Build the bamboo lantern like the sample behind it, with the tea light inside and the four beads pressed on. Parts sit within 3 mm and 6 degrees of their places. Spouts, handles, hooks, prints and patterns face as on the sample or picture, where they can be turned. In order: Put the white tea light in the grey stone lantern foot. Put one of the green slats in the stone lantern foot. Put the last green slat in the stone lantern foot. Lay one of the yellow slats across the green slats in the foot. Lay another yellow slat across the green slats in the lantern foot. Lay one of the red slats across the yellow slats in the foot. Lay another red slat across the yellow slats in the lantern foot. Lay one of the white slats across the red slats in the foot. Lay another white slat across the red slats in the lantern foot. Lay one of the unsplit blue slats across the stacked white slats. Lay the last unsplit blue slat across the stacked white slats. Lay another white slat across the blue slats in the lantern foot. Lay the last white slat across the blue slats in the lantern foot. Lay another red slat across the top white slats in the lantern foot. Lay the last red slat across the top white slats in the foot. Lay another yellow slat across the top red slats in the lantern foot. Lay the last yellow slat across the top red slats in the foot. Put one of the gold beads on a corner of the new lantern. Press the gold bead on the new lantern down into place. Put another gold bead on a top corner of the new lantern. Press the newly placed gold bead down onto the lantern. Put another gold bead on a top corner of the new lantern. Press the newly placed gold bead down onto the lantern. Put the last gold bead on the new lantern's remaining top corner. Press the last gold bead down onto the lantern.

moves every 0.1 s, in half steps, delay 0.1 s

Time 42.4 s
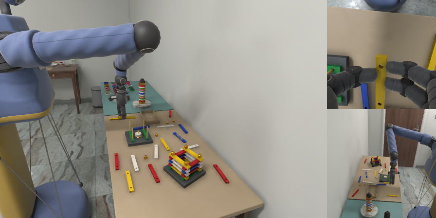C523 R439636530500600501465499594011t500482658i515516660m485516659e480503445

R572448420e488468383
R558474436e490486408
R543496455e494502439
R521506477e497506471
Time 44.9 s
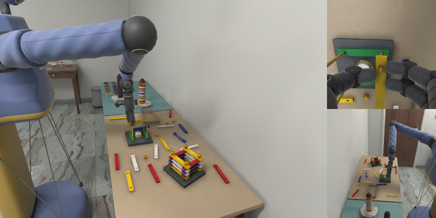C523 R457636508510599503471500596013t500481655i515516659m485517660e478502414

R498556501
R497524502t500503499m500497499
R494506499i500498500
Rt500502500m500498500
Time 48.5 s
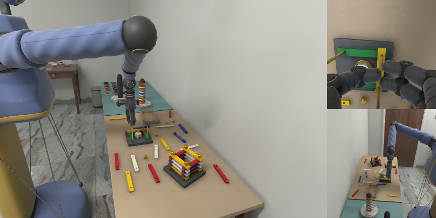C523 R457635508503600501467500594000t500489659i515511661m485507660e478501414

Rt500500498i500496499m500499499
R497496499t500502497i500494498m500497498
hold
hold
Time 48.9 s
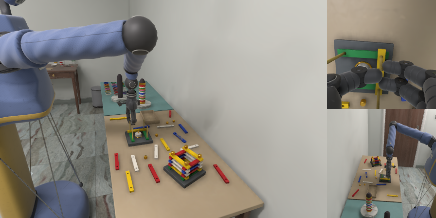C523 R457635508500600500467500594000t500491657i515510660m485506659e478502414

Rt500498500i500499498m500503500
Rt500490502i500507499m500511501
Rt500486504i500512500m500516502
Rt500488502i500511500m500514501
hold
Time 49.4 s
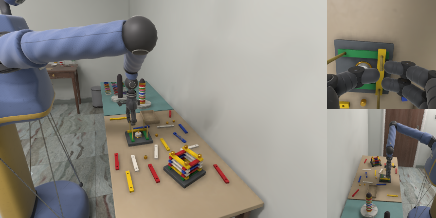C523 R457635508500600500467500594009t500483658i515515660m485514660e478502414

hold
hold
hold
hold
R498494501
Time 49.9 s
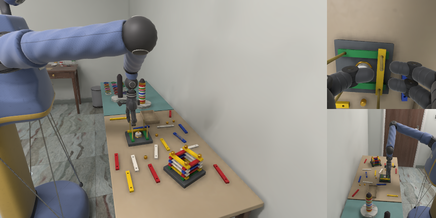C523 R457635508500600500467500594023t500476659i515522660m485522660e478502414

R498476501
R502458499500496500500
R521456489500480500500e488468474
R542464477500464500500
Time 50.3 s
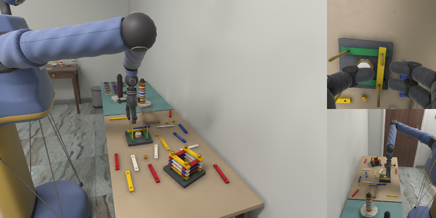C523 R458630507500600500464500593023t500476659i515522660m485522660e477499412

R559478469500454500500
R564492466499448498500
R565498465499446498500e489496462
R566498466499444498500e490492466
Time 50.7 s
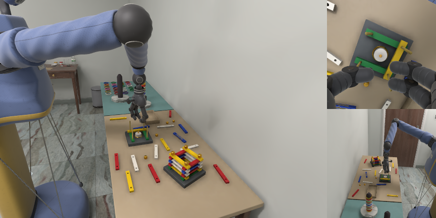C523 R471627500500600500434500575023t500476659i515522660m485522660e475495404

R566496466499446498500e490494466
R565498465499446498500e490496471
R565498465499446498500e491494475
R565500465499446498500e494502476
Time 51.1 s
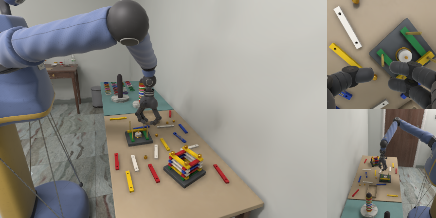C523 R486627492500600500409500542023t500476659i515522660m485522660e472493397

R565508467501444497500e497528471
R562522467499446498500e501540473
R560540468499450498500e504536488
R555556471499454498500e507548493
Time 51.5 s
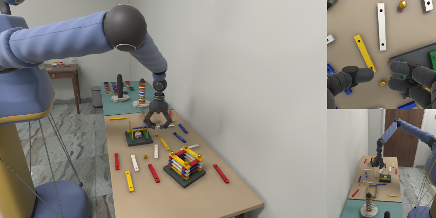C523 R500630485499600500400499503023t500476659i515522660m485522660e471497391

R552562473501456497500e508562490
R547562474502458499500
R536548479502468499500
R522530486501478497500
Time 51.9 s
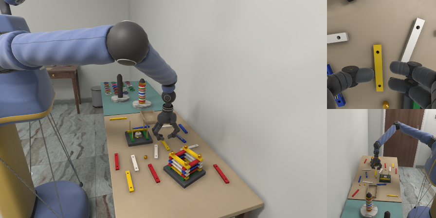C523 R512644478499600500404499472023t500476659i515522660m485522660e473506390

R511512495
R502502499499496498500
hold
hold
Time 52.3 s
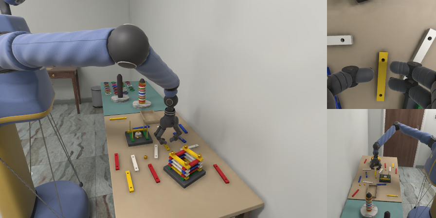C523 R514647477500600500407500464023t500476659i515522660m485522660e473508391

R497514502
R496534505500498500500
R496540505
R499534503
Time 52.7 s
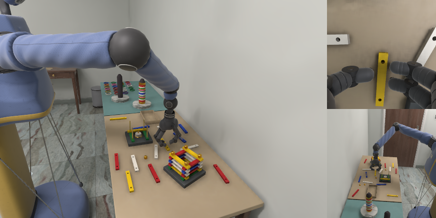C523 R514652477499600500407499463023t500476659i515522660m485522660e474511392

R502524503
R502514503
R498506501
R494504499
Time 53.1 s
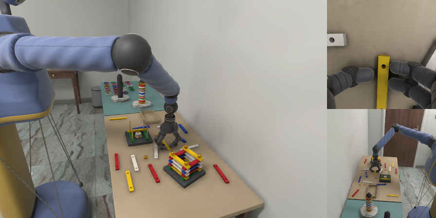C523 R515658478499600500407500463023t500476659i515522660m485522660e475514394

hold
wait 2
Rt500506500i500496500m500495500
hold
Ri500496500
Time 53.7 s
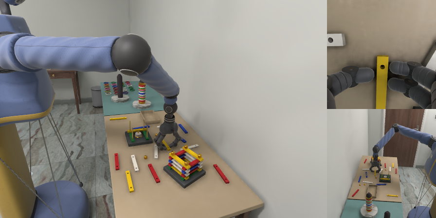C523 R515658478500600500407500463021t500477658i515522660m485521660e475515394

Rt500498500i500496500m500501500
Rt500499500i500499500m500499500
Rt500501499i500499499m500498499
Rt500504498i500498499m500496499
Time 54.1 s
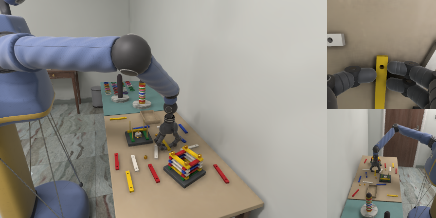C523 R514658478500600500407500463016t500480658i515518660m485519660e475515394

Rt500505498
Ri500497499m500496499
hold
hold
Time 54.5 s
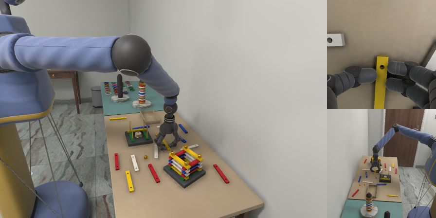C523 R514658478500600500407500463014t500481657i515518659m485518659e475515394

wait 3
R497494502
R497484502
R494466502500494500500e497480495
R488442503500486500500e493466490
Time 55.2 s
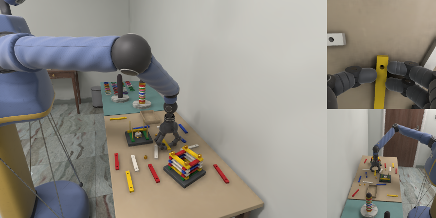C523 R514656478500600500407500463014t500481658i515518659m485517660e475514393

R480422506499476498500e491474482
R472410509499464498500e488480474
R465406509500456500500
R463404510498454501500
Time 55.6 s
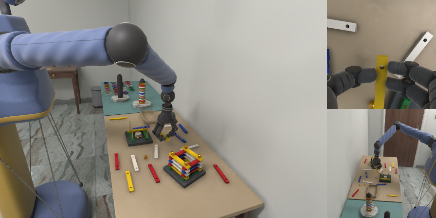C523 R510640479501600500417501444014t500481658i515518659m485517660e472508389

R462422511498450501500
R457452514498442501500e494466502
R450480516499436503500e498478508
R449492517498432501500e500486507
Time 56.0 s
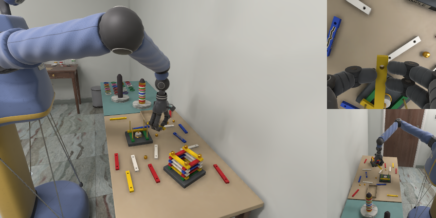C523 R501626481501600500446500416014t500481658i515518659m485517660e470498386

R449496514500432500500e500490507
R449496514501434502500e500490507
R448496515501434502500
R448500515500434500500
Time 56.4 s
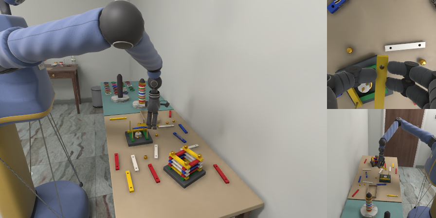C523 R489626485500600500500500400014t500481658i515518659m485517660e470494389

R457504511500444500500
R468508509500460500500
R480508506500476500500
R491504504
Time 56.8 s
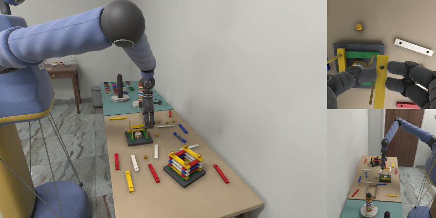C523 R483628487500600500531500405014t500481658i515518659m485517660e470494390

R497498502501498502500
hold
hold
R489500512e504496517
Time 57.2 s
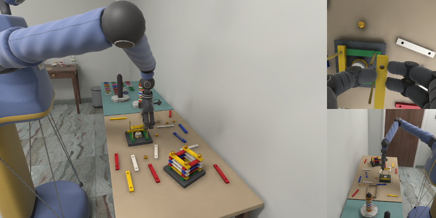C523 R482628487500600501533501406014t500481658i515518659m485517660e470494390

R482502524e508498526
R482500524
R487500513
R493502504
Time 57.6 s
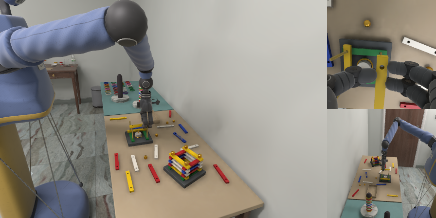C523 R480629491500600500533501406014t500481658i515518659m485517660e471493394

R497506502
R498508501
R497510502
R497518502t500504499i500497499m500496498
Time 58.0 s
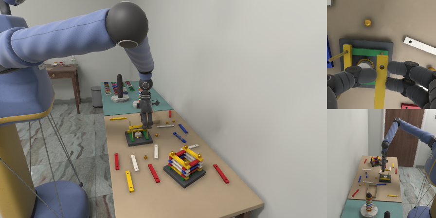C523 R479631491499600501533501406014t500481658i515518659m485517660e472495395

R498530501
R497544499
R497552499e510550505
R496556501e511568498
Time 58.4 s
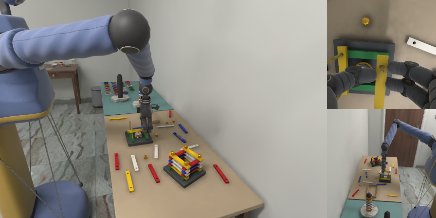C523 R479640491499600500533500406013t500481658i515518659m485517659e474502397

R498552501e508562495
R498538501
R497522502
R496510501
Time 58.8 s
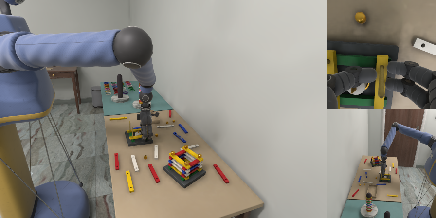C523 R480649491499600500533501406013t500481658i515518659m485517659e475510397

R497500499499502498500
hold
hold
Rm500497499
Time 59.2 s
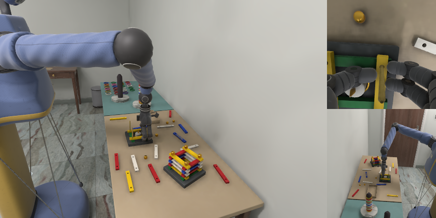C523 R479650491500600500532500405013t500481658i515518659m485517659e476511397

Rt500501500i500499500m500499500
Rt500499500i500501500m500501500
Rt500498500i500502500m500502500
R497498502t500497500i500504500m500503500
Rm500503500
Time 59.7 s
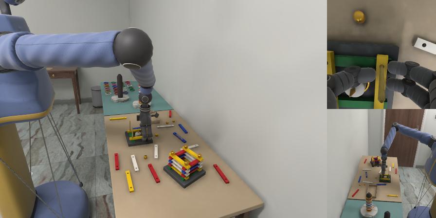C523 R479650491500600500532500405017t500479659i515519659m485519660e476511397

Rt500498500i500501500
Ri500501500
R498492501t500499500m500501500
R498472501
R498446501
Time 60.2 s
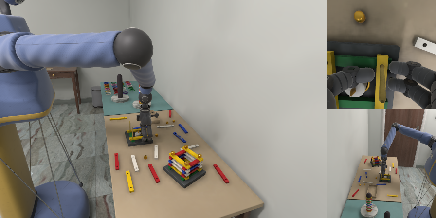C523 R479650491500600500532500405021t500477659i515522660m485521660e476510397

R498410501
R495390496500502500500e481440474
R482410476500522500500
R469444456498542501500
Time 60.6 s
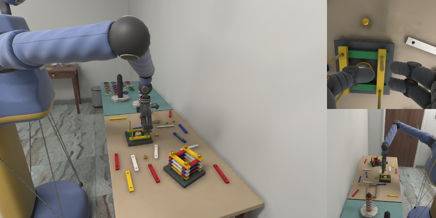C523 R479633491500600501531500405022t500477659i515522660m485522660e473501393

R462476441498554501500i500500501
R458494436498560501500
R457506435498562501500e473520429
R456512436500560500500e470520431
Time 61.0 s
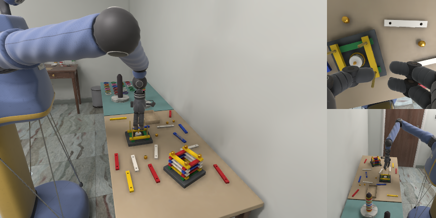C523 R472626479500600500494500400022t500477659i515522660m485522660e467500379

R455522439500560500500e470526431
R458530439498560501500e472534435
R458536439499558503500e468536437
R458538439498558501500e467536435
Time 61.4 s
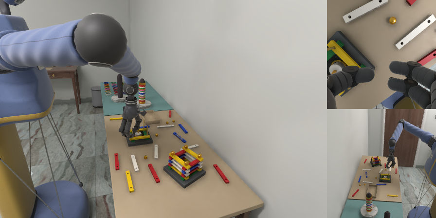C523 R463631465500600500451501413022t500477659i515522660m485522660e461505366

R458538439500558500500e462538439
R458534439500558500500e457536435
R458536439500558500500e455534434
R460534442498554501500
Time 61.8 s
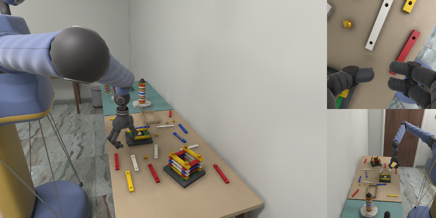C523 R454640452500600501419500442022t500477659i515522660m485522660e453513353

R468526454498542501500
R478518469500530500500
R488508486
R496500498500504500500
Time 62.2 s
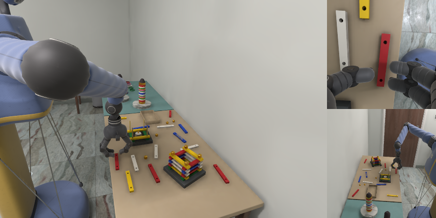C523 R448646442500600501404500471022t500477659i515522660m485522660e445518343

hold
hold
R498514501499498498500
R498532504e505528504
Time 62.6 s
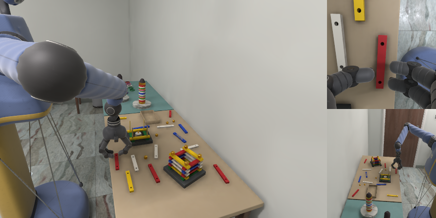C523 R447647441500600501404500473022t500477659i515522660m485522660e445519342

R498542504500498500500e504538502
R498542501e502532499
R497532502e501524497
R497518502
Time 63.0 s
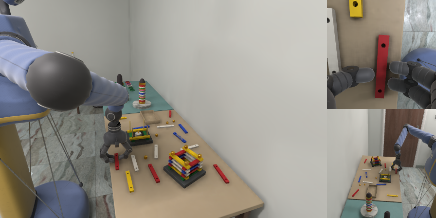C523 R447656442500600500404500472022t500477659i515522660m485522660e447524344

R498506501
R498500501500500500500
hold
hold
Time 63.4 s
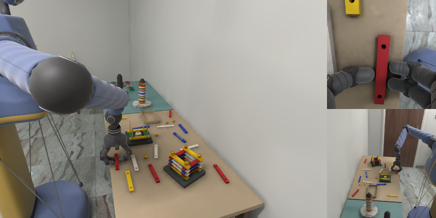C523 R447658442500600500404500472022t500477659i515522660m485522660e447526345

Rt500505500i500495500m500495500
hold
hold
Rt500498500i500500501m500499500
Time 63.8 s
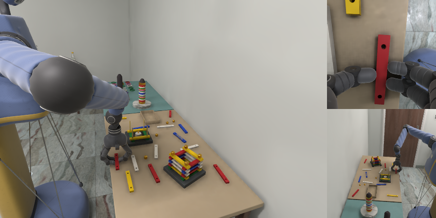C523 R447658442500600500404500472015t500480659i515518660m485518660e447526345

Rt500500499i500499499
Rt500502498i500498499m500498499
Rt500505498i500497499m500497499
Rm500497499
Ri500496499m500496499
hold
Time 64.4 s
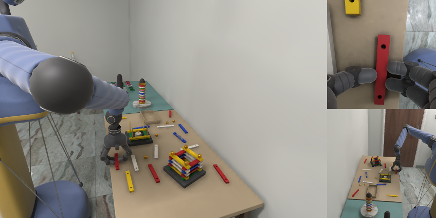C523 R447658442500600500404500472014t500481658i515518659m485518659e447526345

Rt500504499
hold
Ri500496499m500496499
hold
R498494501
R498486501
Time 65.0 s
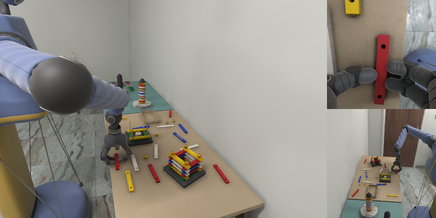C523 R447658442500600500404500472013t500481658i515517659m485517660e447526345

R501470509
R505450523t500505497m500496498
R517436544500498500500
R527426566e539456553
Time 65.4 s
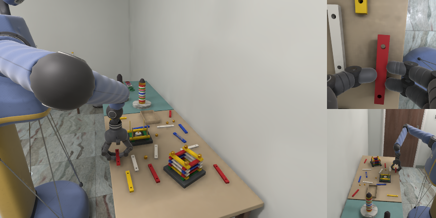C523 R449651445500600501404500472013t500481658i515517660m485517660e448524345

R534420581498498501500
R534418585
R534424585500498500500
R536432589500496500500
